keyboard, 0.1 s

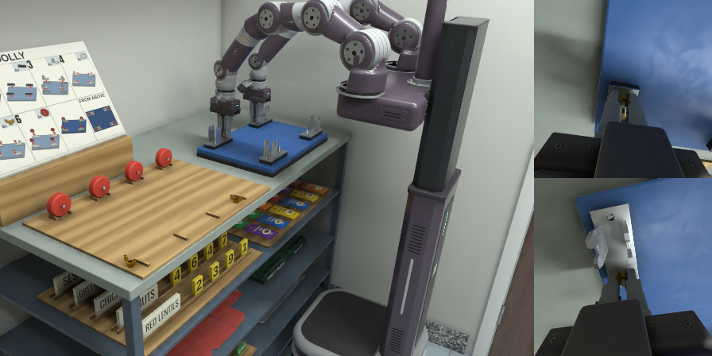R -14 570 1796, 0 100 0, 86 0 -51, 14. L -120 569 1615, 0 100 0, 87 0 -50, 14. Base. Camera 634, 2 42 91, 100 -5 0

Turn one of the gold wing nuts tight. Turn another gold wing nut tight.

R> x4 L> x4
